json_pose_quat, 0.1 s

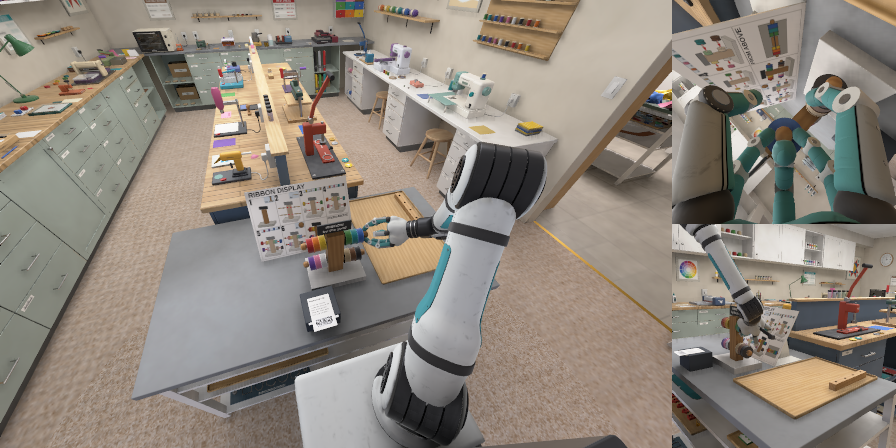R 553 -117 194, 52 71 -47, -80 60 1, 46, tips 0 -53 147, 50 -17 147, 11 17 150, 13 -17 94, -19 -5 150. Base. Camera 20 163 844, 67 -20 -71, -28 -96 0
{"arm": {"position": [0.553, -0.117, 0.194], "rotation": [0.457, -0.383, 0.768, 0.236], "gripper": 0.046, "thumb": [0.000, -0.053, 0.147], "index": [0.050, -0.017, 0.147], "middle": [0.011, 0.017, 0.150], "ring": [0.013, -0.017, 0.094], "little": [-0.019, -0.005, 0.150]}, "base": [0.000, 0.000, 0.000]}

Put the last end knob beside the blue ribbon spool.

{"arm": {"position": [0.553, -0.116, 0.194], "rotation": [0.457, -0.382, 0.768, 0.236], "gripper": 0.045, "index": [0.051, -0.017, 0.147], "middle": [0.008, 0.014, 0.148], "ring": [0.013, -0.017, 0.093], "little": [-0.017, -0.004, 0.148]}}
